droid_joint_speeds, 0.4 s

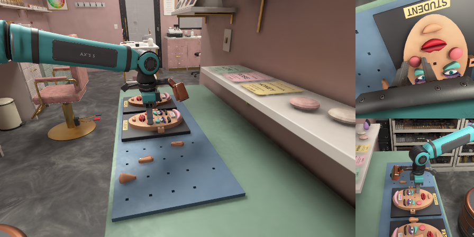R joints -27 17 85 0 77 19, 745 353 68, 0 0 -100, -14 99 0, 32. Camera 802 -376 418, 7 90 -43, 100 -8 -1

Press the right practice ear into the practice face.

[0.20, -0.15, 0.14, 0.00, 0.01, -0.24, 0.73]
